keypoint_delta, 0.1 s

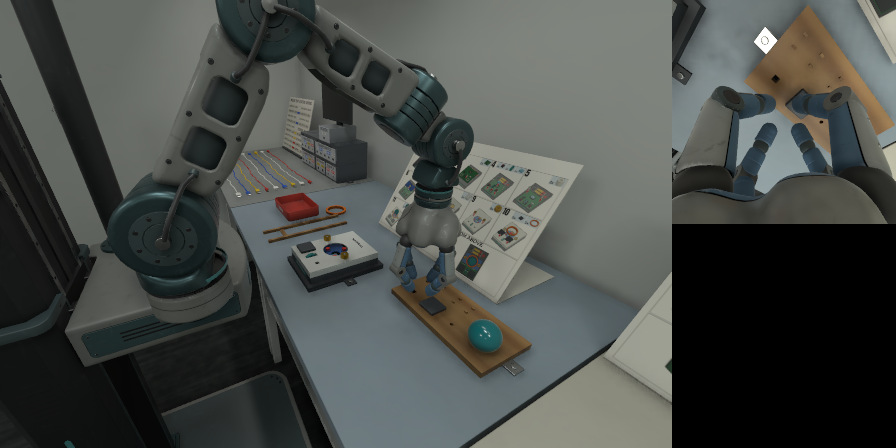R 154 355 468, -1 100 0, 44 1 -90, 34, tips 0 -26 157, 26 0 157, 0 26 158, -26 0 158. Base. Camera 1224, -1 45 90, 100 2 0

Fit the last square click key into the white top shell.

R518513486500501504503500496i500500500m500500500r500500500 B500500500
